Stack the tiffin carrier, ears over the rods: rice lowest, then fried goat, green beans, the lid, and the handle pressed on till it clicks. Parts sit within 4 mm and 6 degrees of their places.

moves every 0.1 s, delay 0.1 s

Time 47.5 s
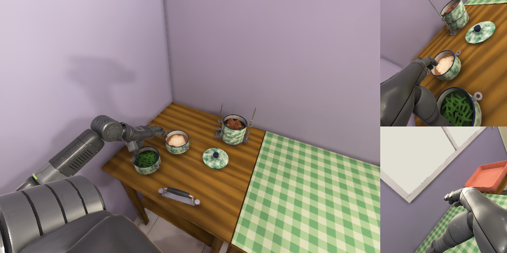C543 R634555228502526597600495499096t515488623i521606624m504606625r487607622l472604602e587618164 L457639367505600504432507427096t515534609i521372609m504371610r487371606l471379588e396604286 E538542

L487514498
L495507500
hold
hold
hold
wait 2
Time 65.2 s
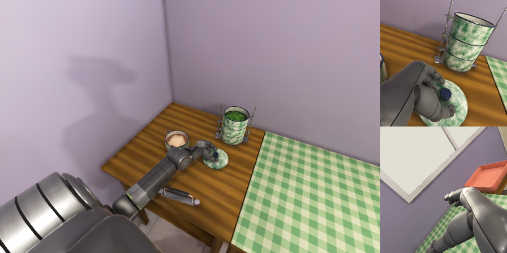C543 R634555227502526597600495499096t515488623i521606624m504606625r487607622l472604602e586618164 L528658375577564502500502400032t515485625i515421626m506456574r490460566l479461559e439632291 E538542

hold
L500500501
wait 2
Lt500496500i500503500
Lt500494500i500505500
Li500505500
Lt500495500i500505500
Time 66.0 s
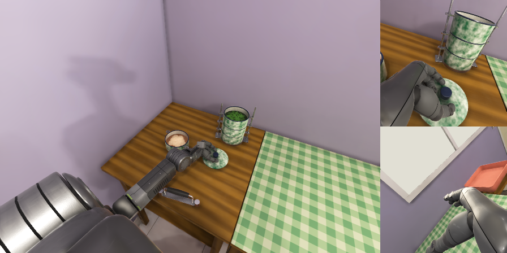C543 R634555227502526597600495499096t515488623i521606624m504606625r487607622l472604602e586618164 L528658375577564502500502400026t515482625i515424626m506457574r490460566l479461559e439632291 E538542

Lt500496500i500505500
Lt500496500i500506500
Lt500496500i500506500
Lt500495500i500506500
Lt500495500i500506500
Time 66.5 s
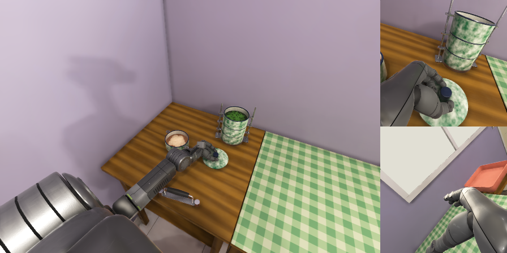C543 R634555227502526597600495499096t515488623i521606624m504606625r487607622l472604602e586618164 L528658375577564502500502400016t516475625i515432626m506457574r490460566l479461559e439632291 E538542

Lt500495500i500506500
Lt499495500i499502500
Lt499496499i500505499
Lt501488497i502513496m500500498r500499498l500500498
Lt502481493i504521492m500500497r500500497
L500500501t502479493i504522492l501500497
L500495501t502478493i503523492m500500497r500500497
